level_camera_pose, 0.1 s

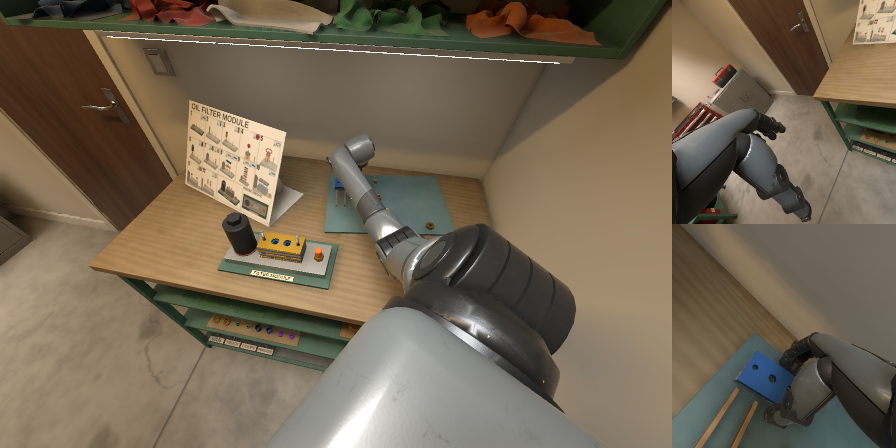R 54 589 745, -1 100 0, 3 0 100, 63, tips 16 7 124, 27 87 125, 6 86 124, -13 40 67. L -548 369 47, 0 100 0, 74 0 -67, 96, tips 17 13 122, 29 -106 123, 6 -107 125, -18 -107 121. Base. Head -48 48. Camera 624, 0 74 67, 100 0 0
R514647436499600500503500600063t500500500i500500500m500500500r500500500 L363592262500600500574500433096t500500500i500500500m500500500r500500500 B500500500 E500500

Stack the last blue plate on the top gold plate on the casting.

R514648436499600500502500600063t500501500i500499500r500500499
